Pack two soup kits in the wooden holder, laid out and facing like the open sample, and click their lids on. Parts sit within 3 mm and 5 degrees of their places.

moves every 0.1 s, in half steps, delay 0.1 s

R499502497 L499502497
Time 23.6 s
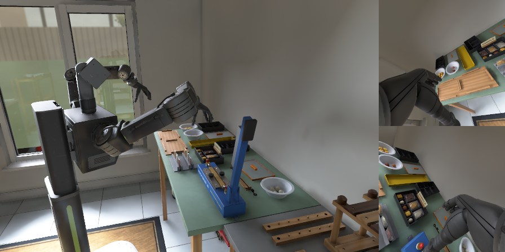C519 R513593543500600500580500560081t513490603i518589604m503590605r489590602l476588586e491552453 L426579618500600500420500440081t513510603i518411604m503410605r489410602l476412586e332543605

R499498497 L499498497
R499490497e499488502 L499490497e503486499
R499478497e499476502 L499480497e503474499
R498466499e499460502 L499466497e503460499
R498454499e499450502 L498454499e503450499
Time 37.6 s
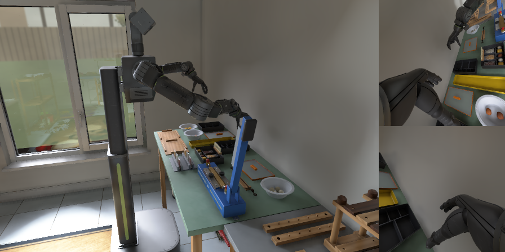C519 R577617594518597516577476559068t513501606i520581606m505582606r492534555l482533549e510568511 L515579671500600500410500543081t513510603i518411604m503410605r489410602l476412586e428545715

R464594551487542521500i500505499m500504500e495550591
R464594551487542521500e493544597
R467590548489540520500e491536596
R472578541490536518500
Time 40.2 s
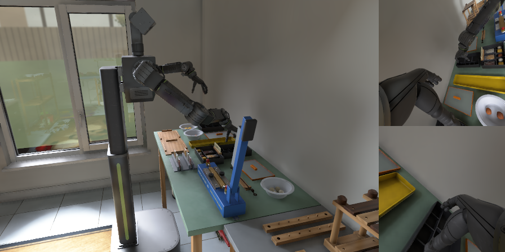C519 R567644605500600500597500524078t513494604i520585605m505585605r492533556l482533550e507582535 L515579672500600500410500543081t513510603i518411604m503410605r489410602l476412586e428545715

R497552440
R497564459
R497566476
R497556491
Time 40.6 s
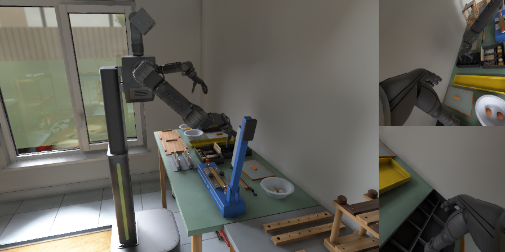C519 R567650596500600500597500524078t513494604i520584605m505585605r492533556l482533550e504584529 L515579671500600500410500543081t513510603i518411604m503410605r489410602l476412586e428545715

R497542495
R499526497
hold
hold
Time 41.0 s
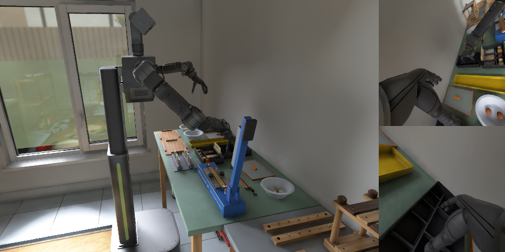C519 R567658594500600500597500524078t513494604i520584605m505585605r492533556l482533550e503586532 L515579672500600500410500543081t513510603i518411604m503410605r489410602l476412586e428545715

hold
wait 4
Rt500506500i500495500m500495500
Rt500512500i500489500m500489500
Rt500512500i500489500m500488500
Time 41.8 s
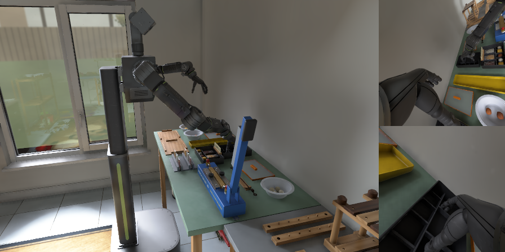C519 R567658595500600500597500524075t513495605i520583606m505584605r492533556l482533550e502586532 L515579672500600500410500543081t513510603i518411604m503410605r489410602l476412586e428545715

Rt500503500i501500500m500499500
Rt500509501i500499501m500498500r500501498l501500498
Rt501517501i500495501m500495500r500500497
Rt501518500i499492500m500492499
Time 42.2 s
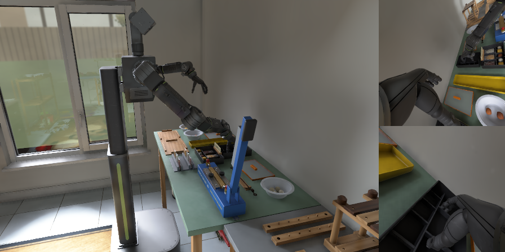C519 R567658595500600500597500524063t513502605i520578606m505578605r492534555l482533550e502586532 L515579672500600500410500543081t513510603i518411604m503410605r489410602l476412586e428545715

Ri499490500m500490499r500500498l501500498
Rr500500498
Rr500500498l500500498
Rt500516499i500492500r500500498l500500498
hold
R499498497r500500498l500500498
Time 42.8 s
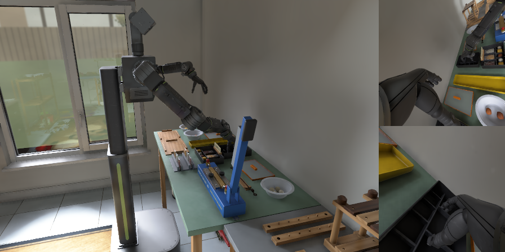C519 R567658595500600500597500524059t513505605i520576606m505576605r492533551l482533546e503586532 L515579672500600500410500543081t513510603i518411604m503410605r489410602l476412586e428545715

R499484497e512488489
R499466497
R499436497r500501498l500501499
R498412499
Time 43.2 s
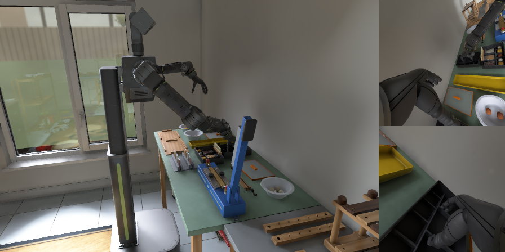C519 R567656595500600500597500524059t513505605i520576606m506576605r492533549l482533545e503585531 L515579672500600500410500543081t513510603i518411604m503410605r489410602l476412586e428545715

R489388501500496500500
R477376505500488500500
R449386513499476502500e520460447
R424410519499464502500t501516499r500501499l500501499e513466449
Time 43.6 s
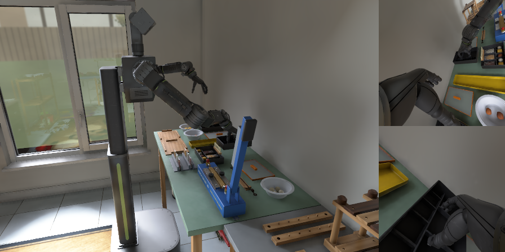C519 R566640595501600500597499525059t513505605i520576606m506576605r492534548l482534544e506581524 L515579672500600500410500543081t513510603i518411604m503410605r489410602l476412586e428545715

R403440525499454502500e504474455
R396462529499450502500e498484461
R393480530500448500500e497490472
R391492529502448501500
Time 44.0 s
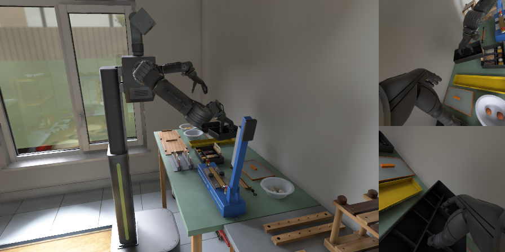C519 R553628599500600499589500545059t513505605i520576605m506576605r492535547l482535543e507577516 L515579672500600500410500543081t513510603i518411604m503410605r489410602l476412586e428545715

R391498529501448503500
R391502531501448503500
R391502531499448502500
R391502529500448500500
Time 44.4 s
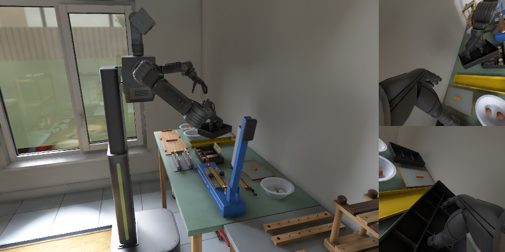C519 R536627604500600500573500569059t513505605i520576605m506576605r492535547l482535543e506577513 L515579672500600500410500543081t513510603i518411604m503410605r489410602l476412586e428545715

R391502529500448500500
R393502530502448501500
R393502530501448503500e510496514
R393502530501448503500
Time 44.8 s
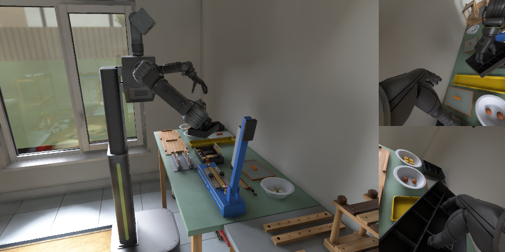C519 R519627609501600500550500586059t513505605i520576605m506576605r492535547l482535543e505578513 L515579672500600500410500543081t513510603i518411604m503410605r489410602l476412586e428545715

R393500530499448502500
R393500530500448500500
R393500530500448500500
R393502530502448501500
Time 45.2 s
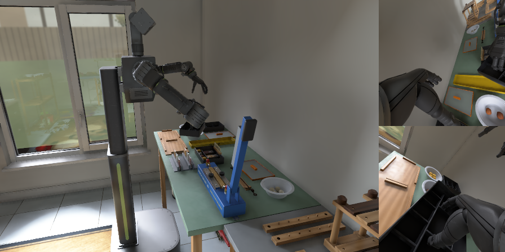C519 R502627614500600500524500597059t513505605i520576605m506576605r492535547l482535543e506578517 L515579672500600500410500543081t513510603i518411604m503410605r489410602l476412586e428545715

R393508530501448503500
R396518529499450502500
R403546527499454502500
R415574522500460500500e490522549
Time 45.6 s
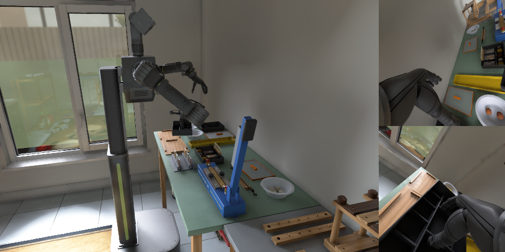C519 R485628619500600500495500600059t513505605i520576605m506576605r492535547l482535543e507580524 L515579672500600500410500543081t513510603i518411604m503410605r489410602l476412586e428545715

R438594515502470501500
R464600507
R485586501
R494568498
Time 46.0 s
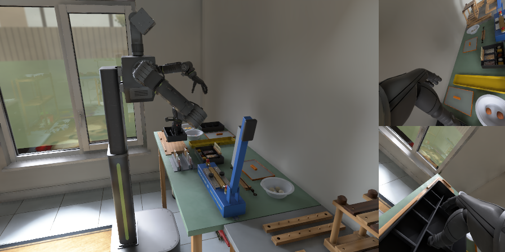C519 R474640623500600500476500597059t513505605i520576605m506576605r492535547l482535543e504584531 L515579672500600500410500543081t513510603i518411604m503410605r489410602l476412586e428545715

R497540497
hold
R499508497
hold
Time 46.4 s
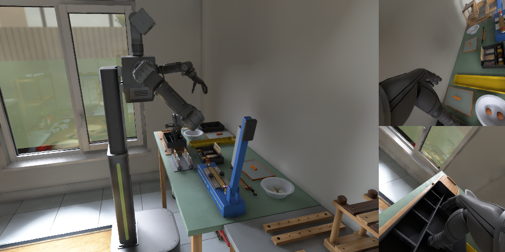C519 R473649622500600500475500597059t513505605i520576605m506576605r492535547l482535543e502587532 L515579672500600500410500543081t513510603i518411604m503410605r489410602l476412586e428545715

hold
hold
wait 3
R499508497
R497514497500502500500
